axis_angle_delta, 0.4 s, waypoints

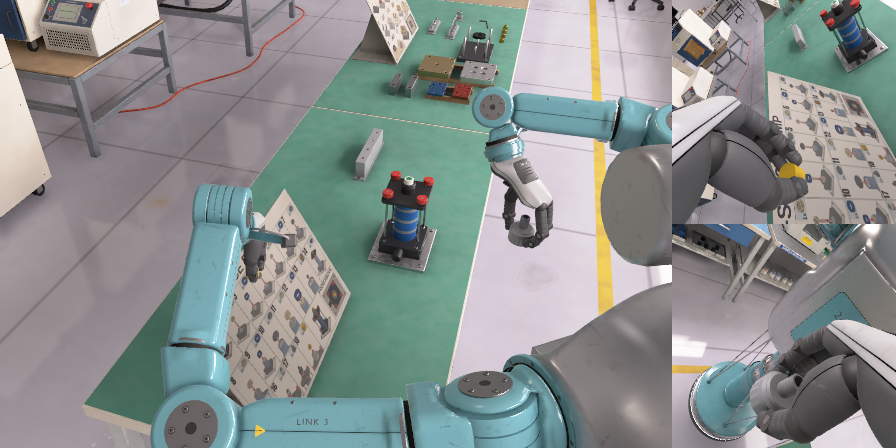R 432 -75 1128, 0 0 -100, -98 -18 0, 34, tips 15 22 124, 24 71 126, 6 70 125. L 511 383 1117, 0 0 -100, -94 34 0, 13, tips 15 -30 124, 24 -56 125, 7 -60 124. Base. Camera -224 516 1783, 74 -28 -62, -35 -94 0

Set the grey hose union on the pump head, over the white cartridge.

right position: 0.0 0.1 0.0; gripper: 1.9; thumb: 0.2 1.8 -0.4; index: -0.1 -1.0 -0.2; middle: -0.1 -0.8 -0.2
left position: 0.0 0.0 0.0; rotation: -0.01 1.00 0.07 0.1; gripper: 0.0; thumb: 0.0 -1.2 -0.4; index: 0.0 0.3 -0.1; middle: -0.1 0.8 -0.4
base: 9.3 -5.3 5.8
